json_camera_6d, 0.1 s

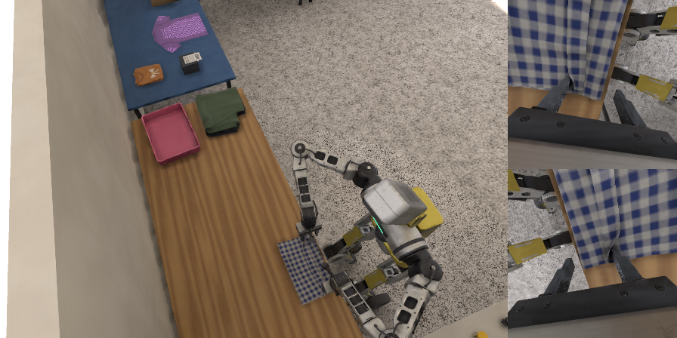R 268 325 1648, 14 61 78, -95 31 -7, 66. L 352 525 1516, 6 41 91, 94 -33 9, 77. Base. Camera 2393, -5 -52 -85
{"right": {"position": [0.268, 0.325, 1.648], "rotation": [0.279, 0.727, -0.627, -0.950, 0.306, -0.068], "gripper": 0.066}, "left": {"position": [0.352, 0.525, 1.516], "rotation": [-0.339, -0.849, 0.405, 0.939, -0.331, 0.091], "gripper": 0.077}, "base": [0.000, 0.000, 0.000]}

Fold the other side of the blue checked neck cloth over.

{"right": {"position": [0.259, 0.320, 1.637], "rotation": [0.278, 0.726, -0.629, -0.937, 0.348, -0.012], "gripper": 0.066}, "left": {"position": [0.345, 0.521, 1.504], "rotation": [-0.362, -0.846, 0.392, 0.926, -0.375, 0.048], "gripper": 0.077}, "base": [0.000, 0.000, 0.000]}
